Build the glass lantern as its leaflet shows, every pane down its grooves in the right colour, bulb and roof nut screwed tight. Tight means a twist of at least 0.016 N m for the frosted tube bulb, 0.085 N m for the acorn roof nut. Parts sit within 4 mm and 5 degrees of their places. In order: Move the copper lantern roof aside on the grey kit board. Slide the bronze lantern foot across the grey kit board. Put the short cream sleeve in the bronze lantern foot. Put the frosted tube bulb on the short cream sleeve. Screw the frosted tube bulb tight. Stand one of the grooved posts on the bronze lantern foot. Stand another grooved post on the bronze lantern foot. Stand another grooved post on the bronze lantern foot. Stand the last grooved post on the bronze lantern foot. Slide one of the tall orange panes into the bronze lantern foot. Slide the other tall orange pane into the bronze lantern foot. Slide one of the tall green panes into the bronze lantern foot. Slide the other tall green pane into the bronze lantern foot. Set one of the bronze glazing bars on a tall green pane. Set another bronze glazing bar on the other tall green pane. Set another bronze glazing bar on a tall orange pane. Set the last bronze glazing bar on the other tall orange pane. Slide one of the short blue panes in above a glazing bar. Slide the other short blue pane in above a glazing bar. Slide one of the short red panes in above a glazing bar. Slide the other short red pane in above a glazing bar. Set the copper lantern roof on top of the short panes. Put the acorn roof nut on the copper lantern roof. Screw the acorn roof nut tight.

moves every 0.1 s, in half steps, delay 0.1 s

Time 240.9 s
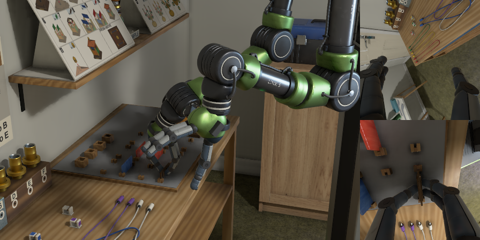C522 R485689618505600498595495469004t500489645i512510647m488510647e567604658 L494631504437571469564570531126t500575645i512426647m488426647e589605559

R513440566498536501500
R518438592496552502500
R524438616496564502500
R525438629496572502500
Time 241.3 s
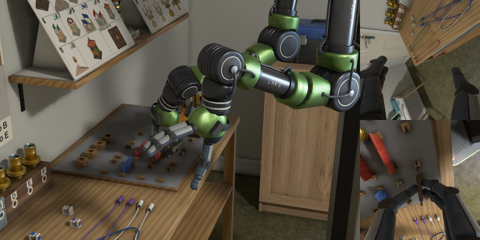C522 R487678629504600496586495449004t500488645i512510647m488510647e573605663 L494631504437571469564571531126t500575645i512426647m488426647e589605559

R526438635498576501500
R526440637498578501500
R528440636499578503500
R528440636499578503500
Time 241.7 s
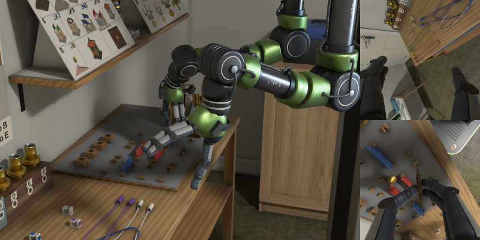C522 R491668652500600492556494417004t500488645i512510647m488510647e582605668 L494631504437571469564571531126t500575645i512426647m488426647e589605559

R528440636500578504500
R526442637500578504500
R526442637502578504500
R525444633501578502500
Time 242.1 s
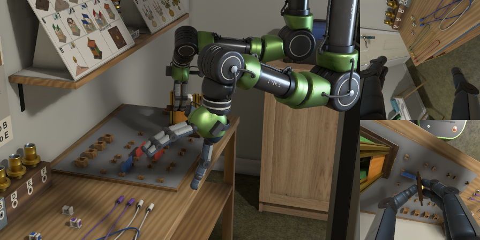C522 R495658674494599492514493401004t500488645i512510647m488510647e587605669 L494631504437571469564571531126t500575645i512426647m488426647e589605559

R524452622501572502500
R521462609501564502500
R518480586503548501500
R512496562503534501500
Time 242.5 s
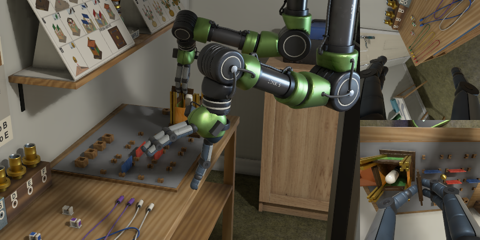C522 R499651694489599495474492404004t500488645i512510647m488510647e586605668 L494631505437571469564571531126t500575645i512426647m488426647e589605559

R509504535503520501500
hold
hold
R501500502
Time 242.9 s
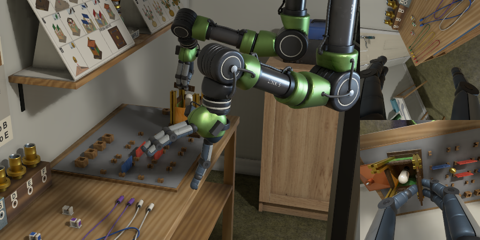C522 R500651701488599497463493407004t500488645i512510647m488510647e584605668 L494631505437571469564571531126t500575645i512426647m488426647e589605559

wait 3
R502504499498500501500
R502508499498498501500
R502510499
R502510499
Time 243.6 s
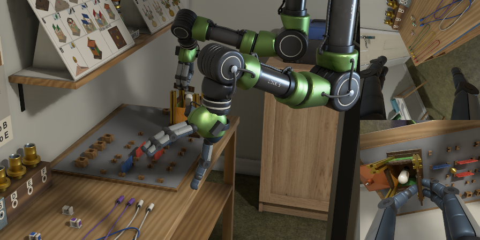C522 R500652701488599497463493407004t500488645i512510647m488510647e584605668 L494631505437571469564571531126t500575645i512426647m488426647e589605559

R504508498498500501500
R506508498
R506508499
R504510500498500496500
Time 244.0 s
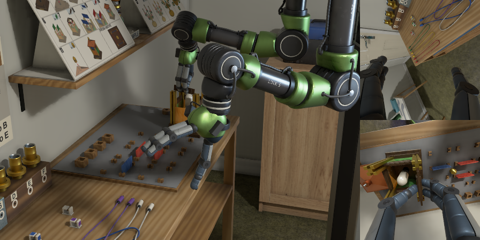C522 R500653700488599496464492407004t500488645i512510647m488510647e584605668 L494631505437571469564571531126t500575645i512426647m488426647e589605559

R500512500496500491500
R496510502494500485500
R496506502494500487500
hold
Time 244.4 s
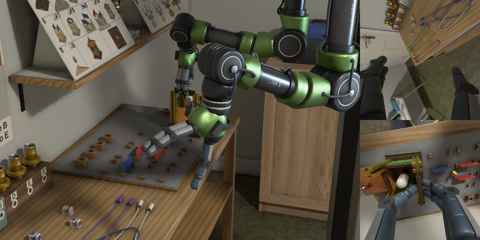C522 R500655700492600494463492407004t500488645i512510647m488510647e582605668 L494631505437571469564571531126t500575645i512426647m488426647e589605559

R501500502498500496500
hold
hold
hold
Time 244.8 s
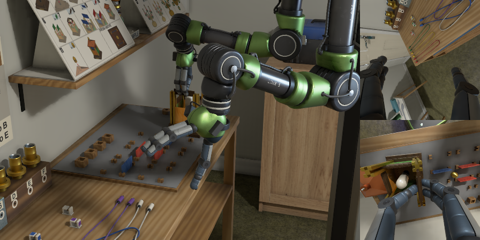C522 R500656701496600493463492407004t500488645i512510647m488510647e580605669 L494631505437571469564571531126t500575645i512426647m488426647e589605559

R502506499507500497500
R501516497517500493500
R500528496530500489500
R499540494539500485500
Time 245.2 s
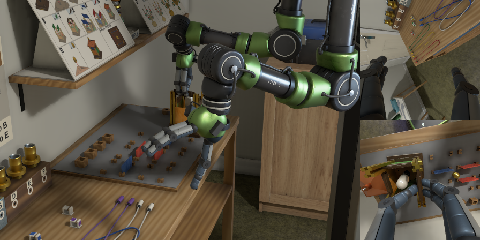C522 R500657701498600496463496407004t500488645i512510647m488510647e579605669 L494631505437571469564571531126t500575645i512426647m488426647e589605559

R499546492547500482500
R499548492547500482500
R498540496536500487500
R501530497t500507498i500494498m500496499
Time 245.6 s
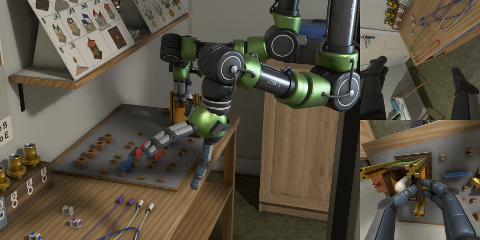C522 R500664700507598521463522410005t500488645i512509647m488510646e575605668 L494631504437571469564571531126t500575645i512426647m488426647e589605559

R503518501t500503499i500498499m500499499
R503512501t500500499i500501500m500501500
Rt500499499i500503500m500502500
Rt500497499i500504500m500504500
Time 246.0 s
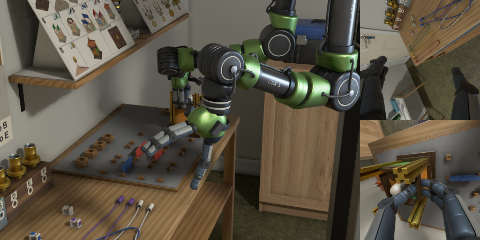C522 R500668700511595529464531412007t500486646i512510647m488510646e573605668 L494631504437571469564571531126t500575645i512426647m488426647e589605559

Rt500496500i500504500m500505500
Rt500495500i500506500m500506500
Rt500498500
Rt500499500
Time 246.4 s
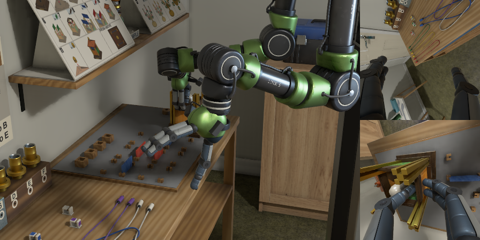C522 R500669700511595529464531412015t500482645i512514647m488515646e573605668 L494631505437571469564571531126t500575645i512426647m488426647e589605559

R503488501
R503470501
R502448499494500502500
R500430496485500506500
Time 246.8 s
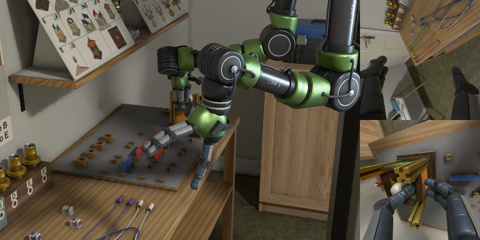C522 R500667700511595529464531412019t500482645i512518647m488518646e573605668 L494631505437571469564571531126t500575645i512426647m488426647e589605559

R499424494475498508500i500499500m500499500
R498426490470496511500
R489444479470488511500
R478466459475476508500
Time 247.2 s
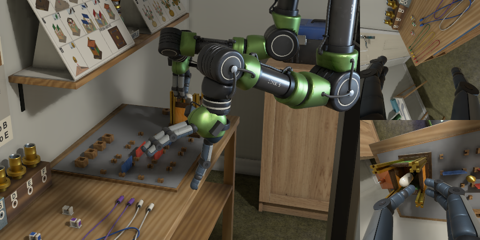C522 R499655698506598518464519409018t500482645i512517647m488517646e576605668 L494631504437571469564571531126t500575645i512426647m488426647e589605559

R463494433483458505500
R445516408487440501500
R435534391489428500500
R428544379491420499500
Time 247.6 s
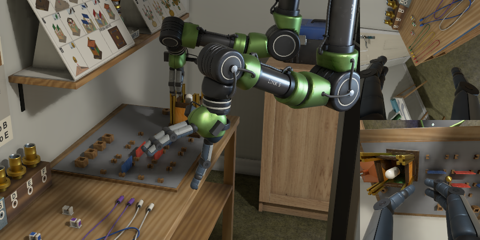C522 R493653689501600506484506402018t500481645i512517647m488517646e576605668 L494631505437571469564571531126t500575645i512426647m488426647e589605559

R426548373492416501500
R423550372492414501500
R423552372493412499500
R423552372493412499500
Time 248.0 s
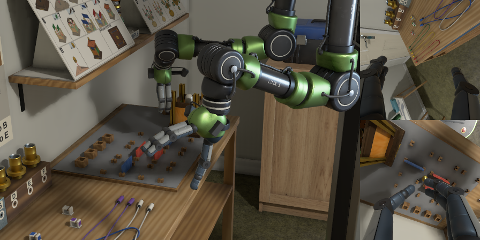C522 R480660668500600502531502405018t500481645i512517647m488517646e571605666 L494631504437571469564571531126t500575645i512426647m488426647e589605559

R422552370495414498500
R423552372495414498500
R425552378495418498500
R432552388495424498500
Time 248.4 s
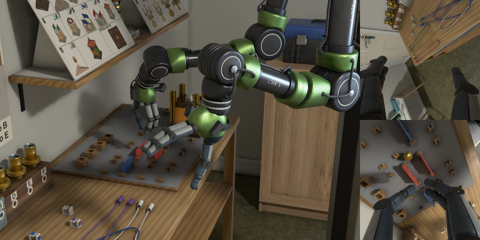C522 R467670646502600500573498432018t500481645i512517647m488517646e560602661 L494631504437571469564571531126t500575645i512426647m488426647e589605559

R445550408495438498500
R461546434496456500500
R477534462497472499500
R490520482498486501500
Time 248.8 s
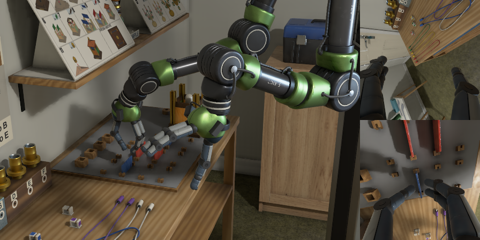C522 R457678630505600499593495464018t500481645i512517647m488517646e548598654 L494631504437571469564570531126t500575645i512426647m488426647e589605559

hold
hold
hold
R501516502
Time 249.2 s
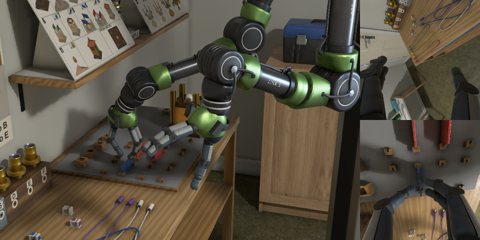C522 R455681627505600499595495470018t500481645i512517647m488517646e546596653 L494631504437571469564571531126t500575645i512426647m488426647e589605559

R501530502t500503500i500495500m500496500
R501540502t500504500
R501538502i500495500m500495500
R502526499t500504500i500494500m500495500
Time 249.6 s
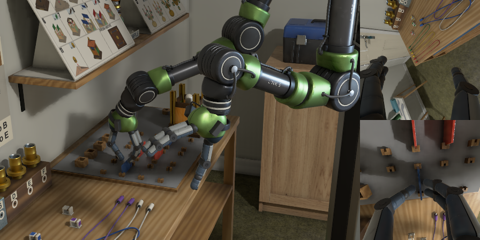C522 R455685627505600499595495470014t500483645i512514647m488514646e544596653 L494631504437571469564571531126t500575645i512426647m488426647e589605559

R503512501t500504500i500495500m500495500
Ri500494500m500495500
Rt500504500i500494499m500495500
Rt500504500i500499499m500495500
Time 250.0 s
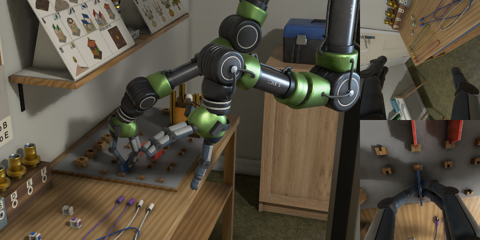C522 R455689627505600499595495470004t500488645i512509647m488509647e542595652 L494631504437571469564571531126t500575645i512426647m488426647e589605559

Rt500502500m500499500
Rt500502499i500496499m500498499
Rt500505497i500493497m500495497
Rt500507496i500491497m500493496
hold
Rm500493497
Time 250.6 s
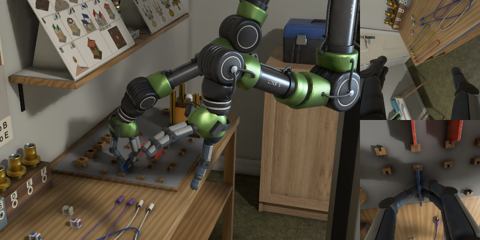C522 R455689627505600499595495470000t500490644i512507647m488507646e542595652 L494631504437571469564571531126t500575645i512426647m488426647e589605559

hold
R501488502
R501468502
R507452510500506500500
R516442528500514500500
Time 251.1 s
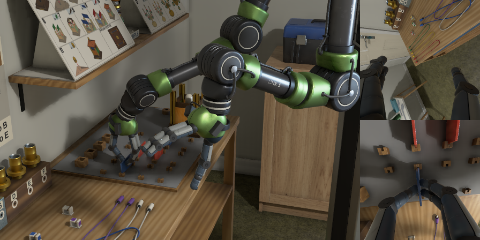C522 R455686627505600498595495470000t500490644i512507647m488507646e543595652 L494631504437571469564571531126t500575645i512426647m488426647e589605559

R533440556498526501500
R549438583496540502500
R564438608496552502500
R572440621496560502500
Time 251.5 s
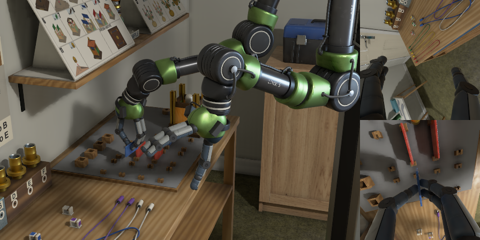C522 R461676637504600496589495454000t500490644i512506647m488507646e553600657 L494631504437571469564571531126t500575645i512426647m488426647e589605559

R575442629496564502500
R576442631496566502500
R576442631496566502500
R579442632496566502500
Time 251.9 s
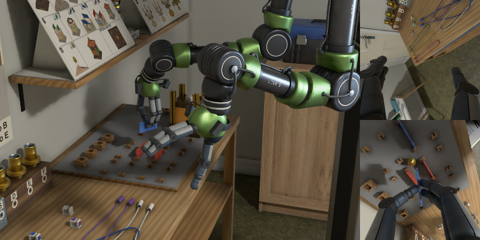C522 R473666658500600493567495426000t500490644i512506647m488507646e568604665 L494631504437571469564571531126t500575645i512426647m488426647e589605559

R579444632498566501500
R579444632499566503500
R576444631499566503500
R576444631499568503500
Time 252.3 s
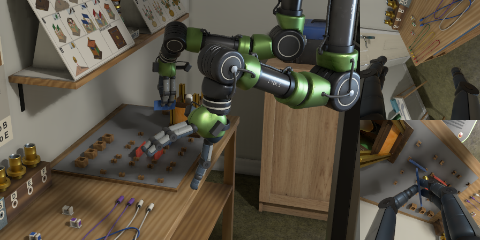C522 R485656680495599491534494406000t500490644i512506647m488507646e580605668 L494631505437571469564571531126t500575645i512426647m488426647e589605559

R577448632501568502500
R578454634501568502500
R574464631503566501500
R571478624502562499500
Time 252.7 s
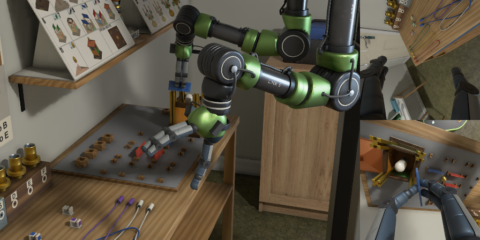C522 R498648702490599493496493400000t500490644i512506647m488507646e585605668 L494631505437571469564571531126t500575645i512426647m488426647e589605559

R558492604502552499500
R542508578501540497500
R528514549501526497500
R516512526
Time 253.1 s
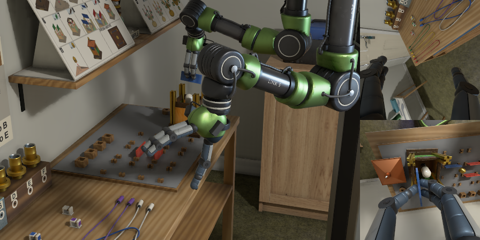C522 R507647718489599496468493406000t500490644i512506647m488507646e585605667 L494631505437571469564571531126t500575645i512426647m488426647e589605559

hold
hold
hold
hold
R500504500500502500500
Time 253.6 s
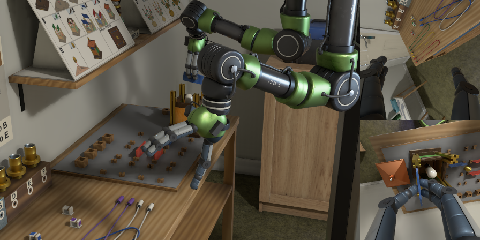C522 R508648720489599497464493407000t500490644i512506647m488507646e584605667 L494631505437571469564571531126t500575645i512426647m488426647e589605559

R500508500498506501500
R500512500
R503510501
R504508500
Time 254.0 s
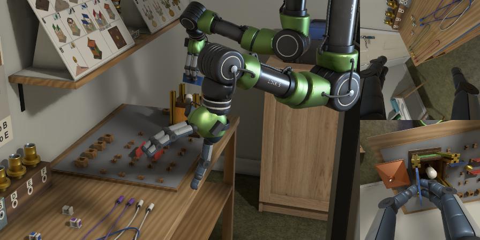C522 R508649720489599497462493408000t500490644i512506647m488507646e584605668 L494631505437571469564571531126t500575645i512426647m488426647e589605559

R508508499
R506508498
R504510498498500496500
R498512501496500491500
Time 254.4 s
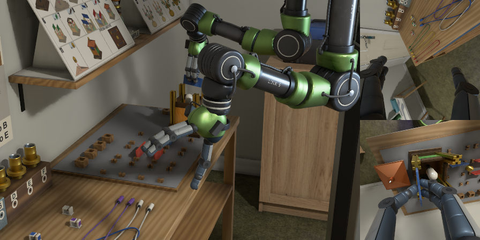C522 R509651720489599497462493408000t500490644i512506647m488507646e585605667 L494631505437571469564571531126t500575645i512426647m488426647e589605559

R494512502494500485500
R493506503494500487500
hold
hold
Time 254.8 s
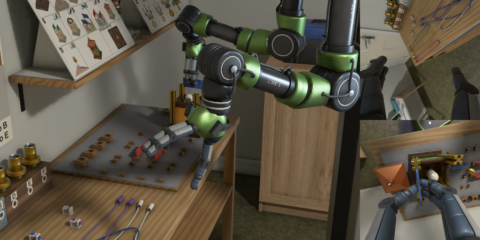C522 R508653720496600494461493408000t500490644i512506647m488507646e581605669 L494631505437571469564571531126t500575645i512426647m488426647e589605559

hold
hold
hold
R502500499
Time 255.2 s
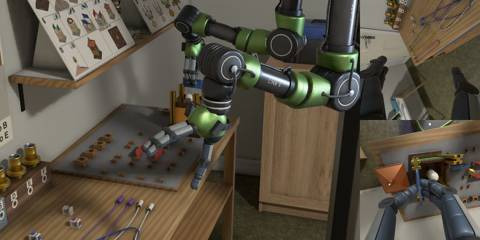C522 R508653720496600493461493408000t500490644i512506647m488507646e580605670 L494631505437571469564571531126t500575645i512426647m488426647e589605559

R502502499
hold
hold
hold
R504512500
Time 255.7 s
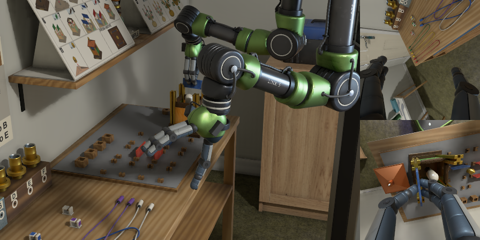C522 R508653720496600493461493408000t500490644i512506647m488507646e580605670 L494631505437571469564571531126t500575645i512426647m488426647e589605559

R503526501
R503536501
R502538499t500505498i500495498m500495498
R502528499t500502499i500498499m500498499
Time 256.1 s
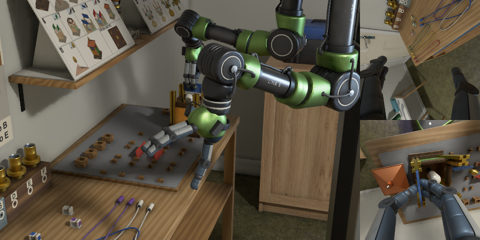C522 R508657720497600493461492408000t500490644i512506647m488507646e580605669 L494631505437571469564571531126t500575645i512426647m488426647e589605559

R502516499t500499500i500501500m500501500
Rt500498500i500502500m500502500
Rt500497500i500504500m500504500
Rt500496500i500504500m500504500
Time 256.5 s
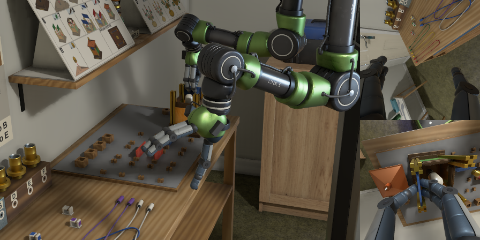C522 R508660720496600493461492408003t500488644i512508647m488508646e580605669 L494631505437571469564571531126t500575645i512426647m488426647e589605559

Ri500504500m500504500
Rt500499500i500505500m500504500
Rt500499501i500504500
R502488499m500503500
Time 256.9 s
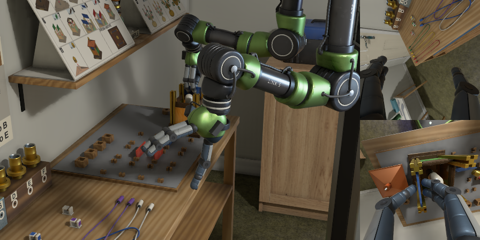C522 R508660720496600493461492408010t500485644i512513647m488513646e581605669 L494631505437571469564571531126t500575645i512426647m488426647e589605559

R502470499
R499458494502496499500t500497500i500503500m500503500
R493454483502490499500
R483464461504476498500t500498500
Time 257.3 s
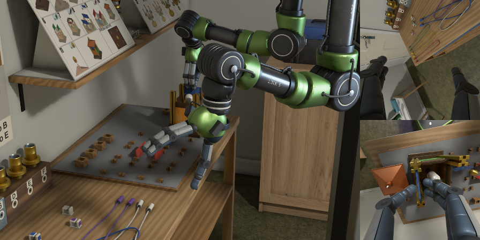C522 R508656720497600494462493408015t500483645i512515647m488515646e581605669 L494631505437571469564571531126t500575645i512426647m488426647e589605559

R470482435506460499500
R460504408509442501500
R459522389509426501500
R465534384508416503500
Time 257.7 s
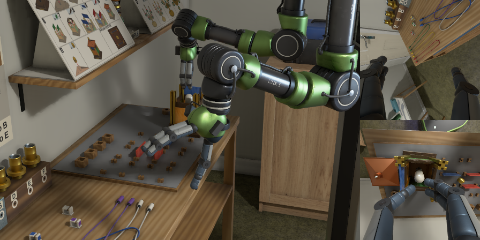C522 R502653708499600497486497401018t500482645i512517647m488517646e582605668 L494631505437571469564571531126t500575645i512426647m488426647e589605559

R476540388506410504500
R481546406503408503500
R479552422500408500500
R474558439497408499500
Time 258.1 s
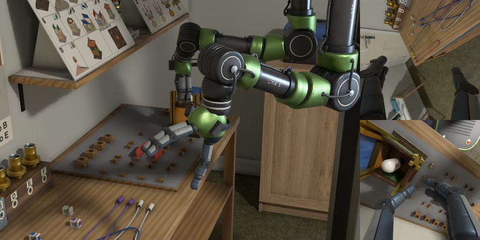C522 R497660691499600501537501407018t500482645i512517647m488517646e590605667 L494631504437571469564571531126t500575645i512426647m488426647e589605559

R469562448495406498500
R466566456494408496500
R465568459496410495500
R469566468496422495500
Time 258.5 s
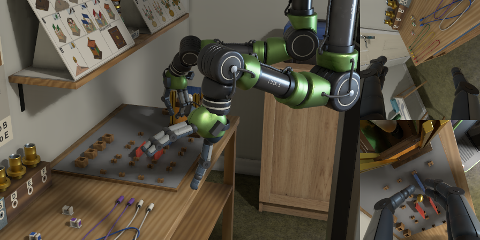C522 R492671682502600499580497440018t500482645i512517647m488517646e591605668 L494631505437571469564571531126t500575645i512426647m488426647e589605559

R476560475497442497500
R486544487497464499500
R493526494
hold
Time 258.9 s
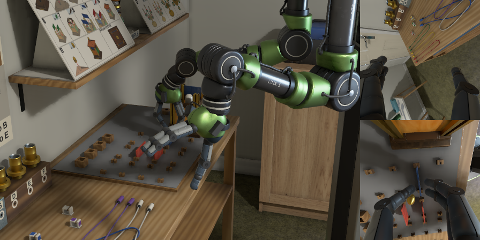C522 R488680678506600499595494468018t500482645i512517647m488517646e586605668 L494631505437571469564571531126t500575645i512426647m488426647e589605559

hold
hold
R503516501
R502532499t500504500i500496500m500497500
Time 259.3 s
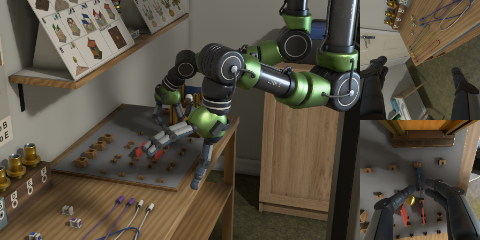C522 R488681677505600499595495470018t500482645i512517647m488517646e586605668 L494631504437571469564571531126t500575645i512426647m488426647e589605559

R502540499t500505500i500495500m500496500
R502538499i500495500
R503526501t500505500i500495500m500496500
Rt500505500i500495500m500496500
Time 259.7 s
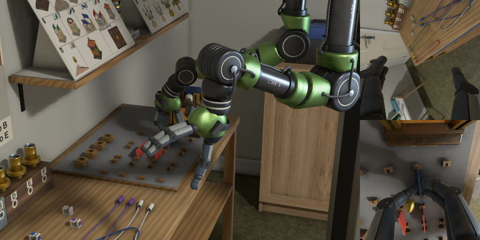C522 R488688677505600499595494470009t500486645i512513647m488513646e584605668 L494631505437571469564571531126t500575645i512426647m488426647e589605559

Rt500505500i500495500m500496500
Rt500505500i500494500m500496500
Rt500501500i500497500m500496500
Rt500499500i500499499m500495500
